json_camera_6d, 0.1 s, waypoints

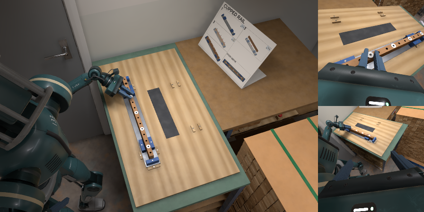R -231 315 840, 37 -22 90, 88 39 -27, 110. L -150 -56 1458, 80 52 31, -29 78 -55, 17. Base. Camera 1248, 0 -58 -82
{"right": {"position": [-0.231, 0.315, 0.840], "rotation": [0.293, -0.894, -0.338, 0.879, 0.391, -0.271], "gripper": 0.110}, "left": {"position": [-0.150, -0.056, 1.458], "rotation": [0.528, -0.348, -0.775, -0.291, 0.783, -0.550], "gripper": 0.017}, "base": [0.000, 0.000, 0.000]}

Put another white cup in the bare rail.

{"right": {"position": [-0.231, 0.315, 0.840], "rotation": [0.293, -0.894, -0.338, 0.879, 0.391, -0.271], "gripper": 0.110}, "left": {"position": [-0.150, -0.054, 1.460], "rotation": [0.529, -0.348, -0.774, -0.291, 0.783, -0.550], "gripper": 0.027}, "base": [0.000, -0.001, 0.000]}
